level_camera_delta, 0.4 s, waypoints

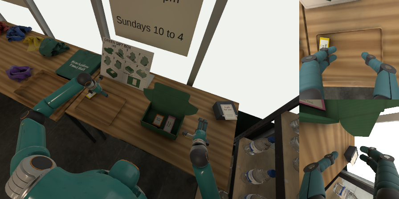R 284 733 320, 32 51 80, 20 -86 47, 53, tips 0 -36 145, 12 35 147, -12 34 146. L -308 784 578, 7 94 33, 84 12 -53, 62, tips 0 40 145, 12 -39 146, -12 -39 146. Base. Camera 904, 1 83 56, 100 -2 0

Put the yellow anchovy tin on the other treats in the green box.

R500500500500500500501t500500500i500500499m500500500 L390534568493506508501t500500500i500500500m500500500 B500500500
